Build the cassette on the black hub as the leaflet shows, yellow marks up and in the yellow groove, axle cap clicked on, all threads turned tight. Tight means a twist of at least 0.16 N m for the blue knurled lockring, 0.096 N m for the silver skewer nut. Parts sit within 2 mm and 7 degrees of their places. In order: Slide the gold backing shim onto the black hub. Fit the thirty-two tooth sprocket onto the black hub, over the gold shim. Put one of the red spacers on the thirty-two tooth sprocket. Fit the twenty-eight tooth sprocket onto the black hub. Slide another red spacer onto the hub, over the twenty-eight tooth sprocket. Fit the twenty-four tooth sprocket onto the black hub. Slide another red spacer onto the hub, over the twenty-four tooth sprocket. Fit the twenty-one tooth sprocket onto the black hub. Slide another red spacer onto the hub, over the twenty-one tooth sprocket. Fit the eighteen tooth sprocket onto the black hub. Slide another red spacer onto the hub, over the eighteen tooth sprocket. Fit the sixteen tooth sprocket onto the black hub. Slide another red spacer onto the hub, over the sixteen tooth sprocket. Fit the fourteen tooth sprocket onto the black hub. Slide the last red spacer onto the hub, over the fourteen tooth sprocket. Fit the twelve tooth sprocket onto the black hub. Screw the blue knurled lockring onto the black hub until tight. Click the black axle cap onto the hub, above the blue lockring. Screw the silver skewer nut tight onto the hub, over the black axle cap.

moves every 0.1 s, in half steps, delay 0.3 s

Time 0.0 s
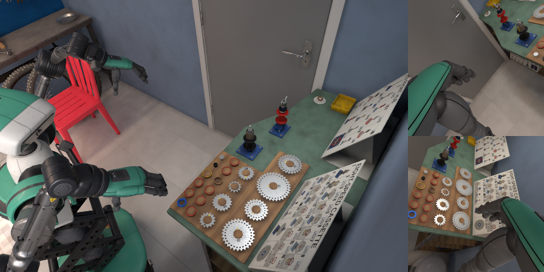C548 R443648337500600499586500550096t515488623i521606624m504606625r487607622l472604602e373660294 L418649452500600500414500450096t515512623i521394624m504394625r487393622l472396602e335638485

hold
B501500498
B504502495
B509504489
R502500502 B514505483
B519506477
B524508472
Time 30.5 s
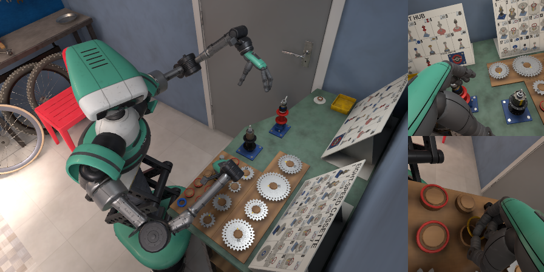C548 R492746407500600500466500594000t517538606i519552608m507543573r490540565l479539558e439712337 L534683479481590462412501547096t515512623i521394624m504394625r487393622l472396602e463691541

R500474500m500500497r500500497l500501498
R500468500
R500466500m500500497r500501498l500501498e506480499
R500470500
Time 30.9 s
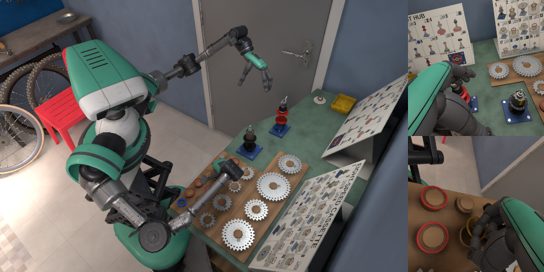C548 R492745407500600500466500594000t518537606i519551608m507543570r490540561l479539555e439712337 L534683479481590462412501547096t515512623i521394624m504394625r487393622l472396602e463691541

R500480500
Rm500501499r500501499l500501499
hold
hold
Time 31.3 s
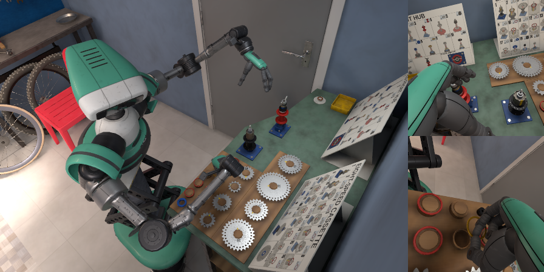C548 R492738407500600500466500594000t518537606i520551608m507543566r490541559l479540553e440708337 L534683479481590462412501547096t515512623i521394624m504394625r487393622l472396602e463691541

R517496507500508500500
R538494516500516500500
R566494527500526500500
R587498537502534500500
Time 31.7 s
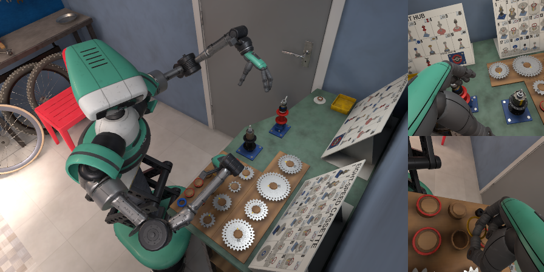C548 R492738407500600500466500594000t518537606i520551608m507544565r490541558l478541552e440708337 L534683479481590462412501547096t515512623i521394624m504394625r487393622l472396602e463691541

R597500541502540498500
R601500541502542498500
R601498539503540496500
R599498539503540496500e534474561
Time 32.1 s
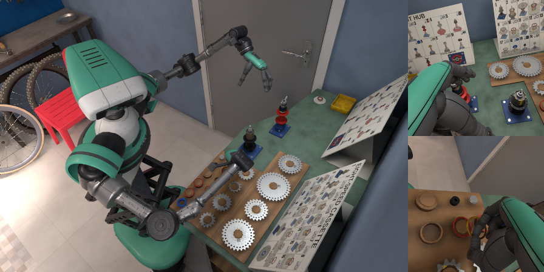C548 R507737413499600501486499599000t518537606i520551608m507544565r490542558l478541552e446707344 L534683479481590462412501547096t515512623i521394624m504394625r487393622l472396602e463691541

R587502535503540496500
R572506530502538498500
R553510521500532498500
R538514515501526496500
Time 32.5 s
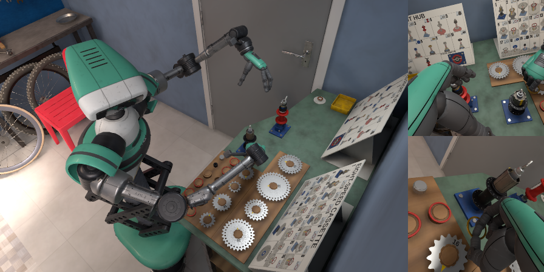C548 R527737421499600503514497599000t518537606i520551608m507544565r490542558l478541552e454703357 L534683479481590462412501547096t515512623i521394624m504394625r487393622l472396602e463691541

R531522511501520496500
R525530510502518498500
R519536507502516498500
R512540504500516498500
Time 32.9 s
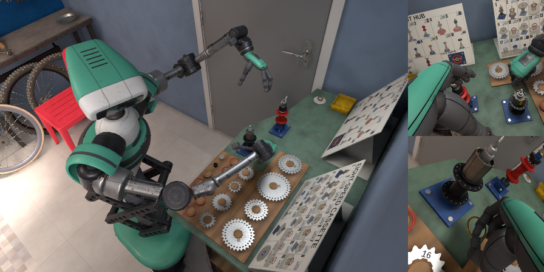C548 R538740426500600504535497594000t518537606i520551608m507544565r490542558l478541552e457701365 L534683479481590462412501547096t515512623i521394624m504394625r487393622l472396602e463691541

R506538503500514498500
R502532500500512498500
R502520500500508500500
R500506500500504500500
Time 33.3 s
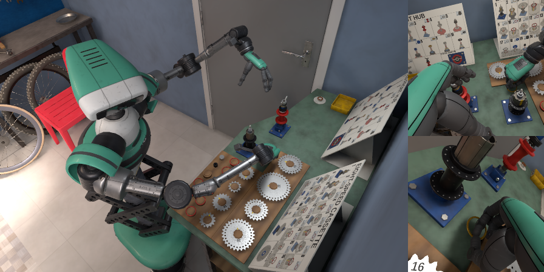C548 R541747427501600504546496589000t518537606i520551608m507544565r490542558l478541552e457703368 L534683479481590462412501547096t515512623i521394624m504394625r487393622l472396602e463691541

hold
hold
R500500500t500503499i500497498r500501500
Rt500501499i500499499r500501500
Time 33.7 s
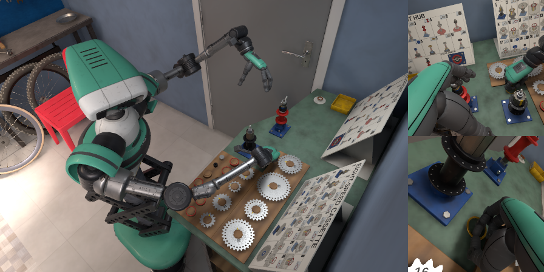C548 R542751427501600504550496587000t518537606i520551608m507544565r490542558l478541552e456706367 L534683479481590462412501547096t515512623i521394624m504394625r487393622l472396602e463691541

Rt500499500i500501500r500499500
Rt500498500r500499500
Rt500497500i500502500
Rt500493500i499510500m500499504r500500503l500500502
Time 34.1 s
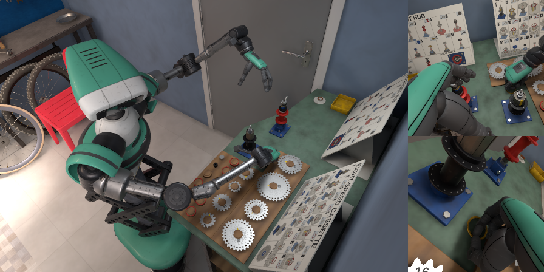C548 R542751427501600504550496587000t517537606i519551608m507544565r490542558l478541552e456706367 L534683479481590462412501547096t515512623i521394624m504394625r487393622l472396602e463691541

Rt500491501i498512500m500500506r500500504l500499503
Rt500494500m500499507r500499503
Rt500499500m499500505r500500502l501497504
Rt500501500m499500503r499500502l501498503
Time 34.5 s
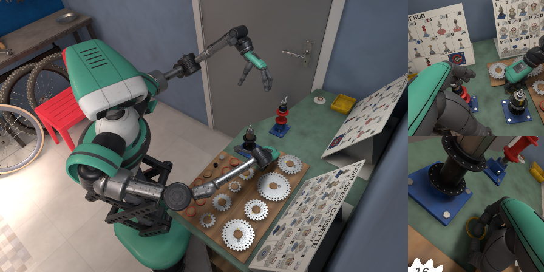C548 R542751427501600504550496587003t517532606i519557608m507544567r491541559l478541553e456706367 L534683479481590462412501547096t515512623i521394624m504394625r487393622l472396602e463691541

Rm500500502l501499503
Rr500500502
Rm500500501r500500502
Rr500500502l500500501
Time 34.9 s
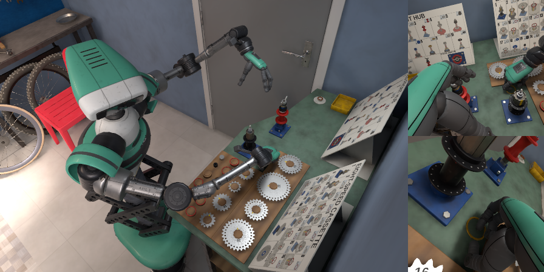C548 R542751427501600504550496587010t517529606i518564608m506543573r490541562l479538557e456706367 L534683479481590462412501547096t515512623i521394624m504394625r487393622l472396602e463691541

Rr500500502l500500501
R500496500t500497500i500503500
R500482500498500502500t499492500i499508499
R500468500496500501500t498489501i498513499
R500462502494500501500t498489502i498512501
R500466502493500503500t499492502
R500480502
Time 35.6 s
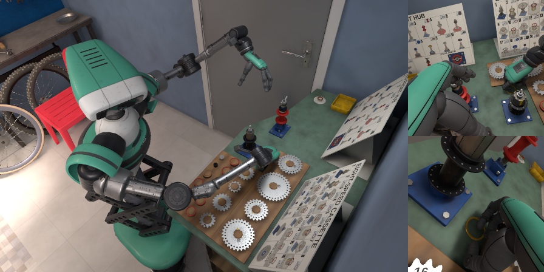C548 R542750427501600504550496587014t517526607i517568608m506543574r490541566l479539559e457705367 L534683479481590462412501547096t515512623i521394624m504394625r487393622l472396602e463691541

Rt500498500
hold
hold
R501500504500508500500
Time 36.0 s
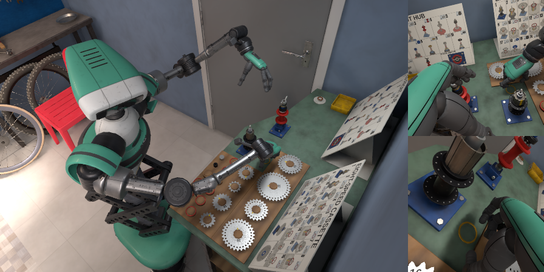C548 R542744427500600500550500587031t516516609i516579609m506543574r490541566l479539559e458701369 L534683479481590462412501547096t515512623i521394624m504394625r487393622l472396602e463691541

R503502509500518498500e498498489
R504504513500528498500e498498488
R506502513500532500500
R504502515500526500500
R502500511500518500500
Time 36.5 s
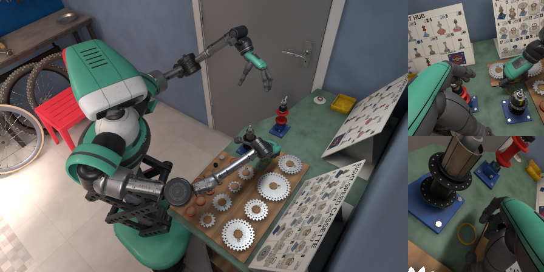C548 R542744428500600500555500584032t516514608i516579609m506543574r490541566l479539559e458701368 L534683479481590462412501547096t515512623i521394624m504394625r487393622l472396602e463691541

R501500506500510498500
hold
hold
hold
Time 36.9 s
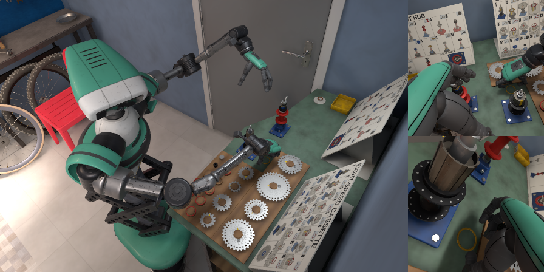C548 R543744431500600500569500572032t516514608i516579609m506543574r490541566l479539559e458701367 L534683479481590462412501547096t515512623i521394624m504394625r487393622l472396602e463691541

R500516500
R500530500
R500530500
R500520500
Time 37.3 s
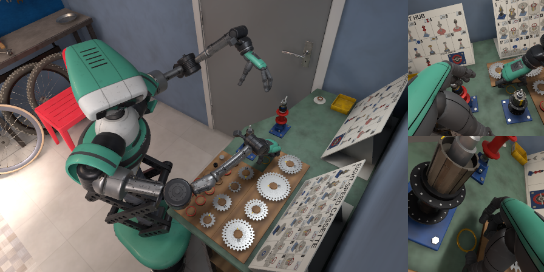C548 R543745431500600500570500571032t516514608i516579609m506543574r490541566l479539559e457701367 L534683479481590462412501547096t515512623i521394624m504394625r487393622l472396602e463691541

R498514500
R498512500
hold
hold
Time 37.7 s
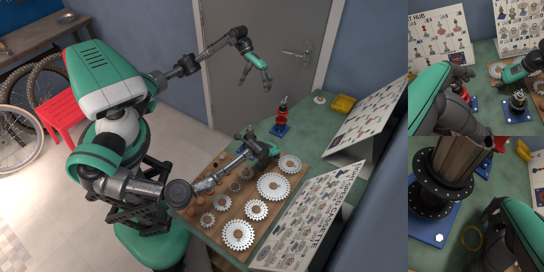C548 R543749431500600500570500571032t516514608i516579609m506543574r490541566l479539559e457703368 L534683479481590462412501547096t515512623i521394624m504394625r487393622l472396602e463691541

hold
Rt501503499i501497499
Rt501508498i501491499
Rt502512498i502488499
Rt501511499i501488500
Rt500500499i500500499
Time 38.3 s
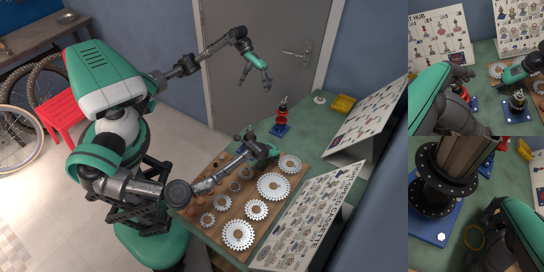C548 R543751431500600500570500571031t516515608i516579608m506543574r490541566l479539559e457704368 L534683479481590462412501547096t515512623i521394624m504394625r487393622l472396602e463691541

Rt499502499i500498498m500500497r500500498l500501498
R500504498500500502500i501497498r500500497l501500497
Rt500503499m500500497l501500497
R500500500t501504499i501496499m500500497r500500497l501500497
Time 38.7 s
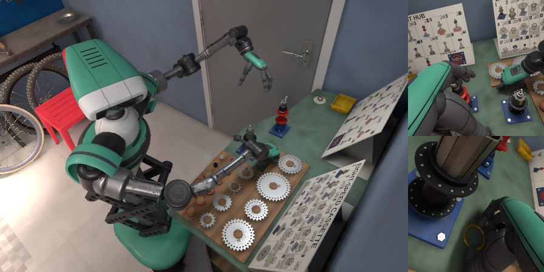C548 R543751431500600500570500571022t517521607i516572609m506543574r490541566l479539559e457704368 L534683479481590462412501547096t515512623i521394624m504394625r487393622l472396602e463691541

Rm500500497r500500497
Rm500500497l500500498
Rm500500497r500500497l500501498
R498492500
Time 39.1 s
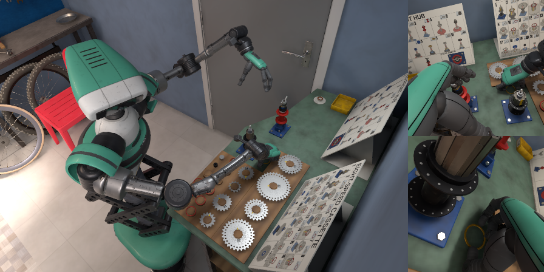C548 R543751431500600500570500571022t516521606i517572607m506543570r490541563l479539556e457704368 L534683479481590462412501547096t515512623i521394624m504394625r487393622l472396602e463691541

R498484500m500500497r500501498
R500480500
R500480500m500501498l500501499
Rr499501499
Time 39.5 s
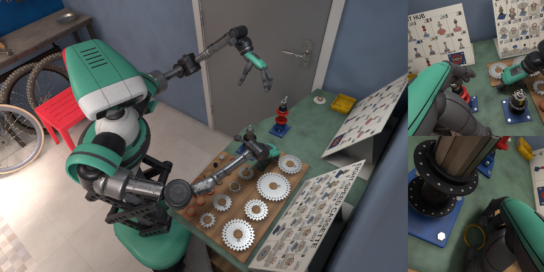C548 R543751431500600500570500571022t517521607i517572607m506544567r490541559l479540553e457704368 L534683479481590462412501547096t515512623i521394624m504394625r487393622l472396602e463691541

hold
hold
R500490500
R500480500
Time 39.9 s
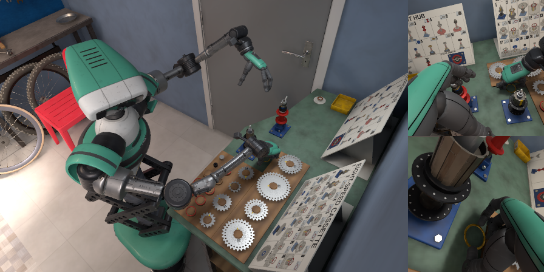C548 R543748431500600500570500571022t517521606i517572607m506544564r490542558l479541552e457703368 L534683479481590462412501547096t515512623i521394624m504394625r487393622l472396602e463691541

R500468500
R498456500500502500500
R500434500e505466493
R500414500500502500500e509454495
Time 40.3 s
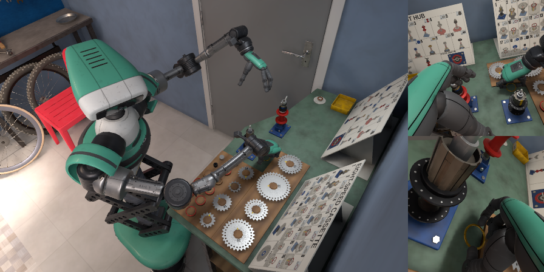C548 R543745431500600500570500571022t517521606i517572607m506544564r490542558l479541552e457702368 L534683479481590462412501547096t515512623i521394624m504394625r487393622l472396602e463691541

R500400500500504500500
R500394500500504500500
R498394502498504500500
R493398507
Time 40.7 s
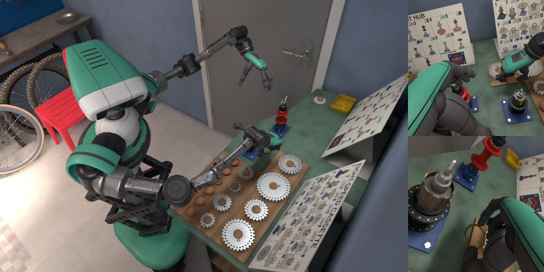C548 R543731431500600500571500570022t517521606i517572607m506544564r490542558l479541552e459696367 L534683479481590462412501547096t515512623i521394624m504394625r487393622l472396602e463691541

R474412524500504500500
R454432543
R442466557500504500500e498482498
R439494561e499490496
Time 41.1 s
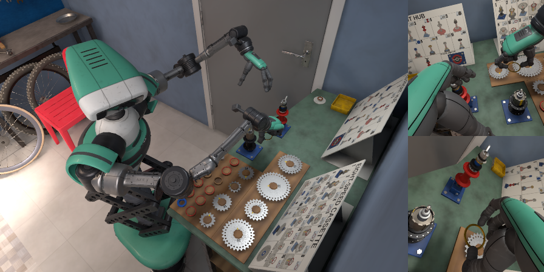C548 R542709432500600500573500568022t517521606i517572607m506544564r490542558l479541552e460685368 L534683479481590462412501547096t515512623i521394624m504394625r487393622l472396602e463691541

R451520549500502500500e499504494
R466536531500502502500e501520496
R483544515
R493548507500502500500
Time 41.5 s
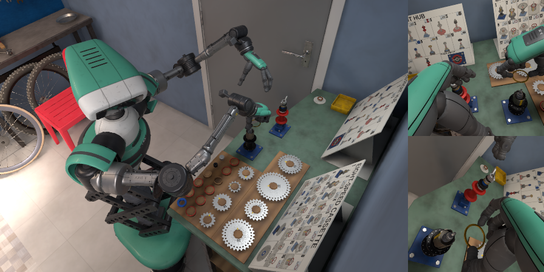C548 R531704443501600500575500566022t517521606i517572607m506544564r490542558l479541552e459681368 L534683479481590462412501547096t515512623i521394624m504394625r487393622l472396602e463691541

R497546504
R498538502
R498522500
hold
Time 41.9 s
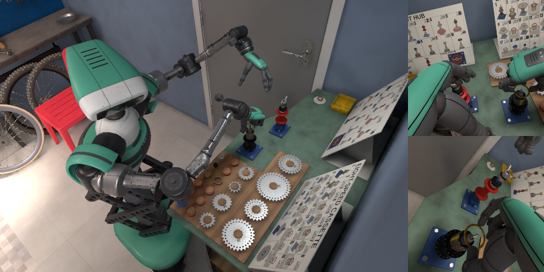C548 R528712446500600499576500565022t517521606i517572607m506544564r490542558l479541552e459686367 L534683479481590462412501547096t515512623i521394624m504394625r487393622l472396602e463691541

hold
hold
R500504500
R500506498498500500500
R500508498
